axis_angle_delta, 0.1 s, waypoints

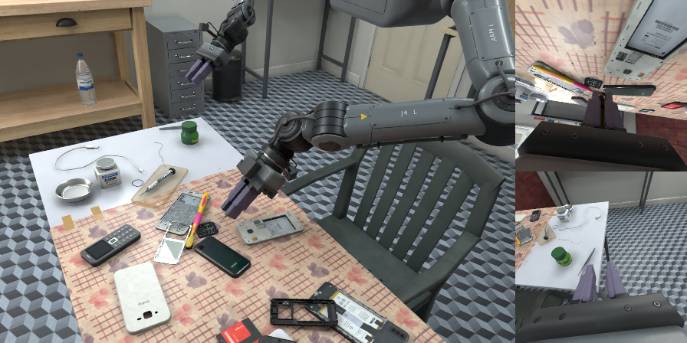R 454 -264 120, 77 28 -58, 35 -94 0, 22. L 546 297 55, 68 5 -73, -7 100 -1, 10. Base. Camera 782 882 579, -37 -74 -56, -91 41 5

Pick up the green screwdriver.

right position: 0.0 0.0 0.0; rotation: 0.21 -0.22 0.95 0.1
left position: -1.8 -0.8 0.5; rotation: -0.08 1.00 -0.01 14.4; gripper: 0.0
base: 0.0 0.0 0.0
